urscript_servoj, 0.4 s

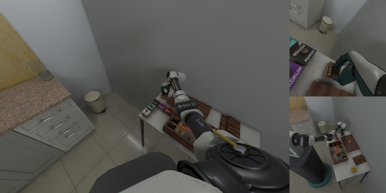R joints 46 24 45 36 -71 -42, 591 -427 62, -11 -5 -99, 92 38 -12, 21, tips 15 29 124, 24 64 125, 7 65 125, -10 40 66, -21 39 60. Torso joints 447. Base. Camera 67 -33 699, 63 -23 -74, -35 -94 0
servoj([0.8011, 0.4196, 0.7932, 0.6273, -1.2337, -0.7357])
rq_move(199)
set_thumb([0.015, 0.029, 0.124])
set_index([0.024, 0.064, 0.125])
set_middle([0.007, 0.065, 0.125])
set_ring([-0.010, 0.040, 0.066])
set_little([-0.021, 0.039, 0.060])
set_torso([0.447])
set_base([0.000, 0.000, 0.0000])

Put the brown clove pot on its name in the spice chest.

servoj([0.8076, 0.4184, 0.7776, 0.6268, -1.2262, -0.7423])
rq_move(236)
set_thumb([0.015, 0.035, 0.124])
set_index([0.024, 0.056, 0.125])
set_middle([0.007, 0.058, 0.125])
set_ring([-0.010, 0.040, 0.065])
set_base([0.000, 0.000, 0.0001])
